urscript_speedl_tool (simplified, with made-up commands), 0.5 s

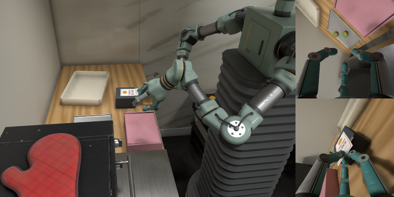R -27 793 1275, -96 26 -8, 26 97 2, 0, tips 0 -7 146, 5 4 146, -6 4 146. L -16 604 879, -63 75 19, 72 66 -21, 44, tips 0 29 146, 26 -15 147, -26 -15 146. Base. Camera 870, 1 55 84, 100 -3 0

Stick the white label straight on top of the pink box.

right: speedl(in_tool([0.000, -0.058, -0.030, 0.00, 0.00, 0.00]), a=5)
right: rq_move(237)
right: set_thumb([0.000, 0.000, 0.000])
right: set_index([0.000, 0.000, 0.000])
right: set_middle([0.000, 0.000, 0.000])
left: speedl(in_tool([0.000, 0.000, 0.000, 0.00, 0.00, 0.00]), a=5)
left: rq_move(176)
left: set_thumb([0.000, 0.000, 0.000])
left: set_index([0.000, 0.000, 0.000])
left: set_middle([0.000, 0.000, 0.000])
set_base([0.000, 0.000, 0.000])
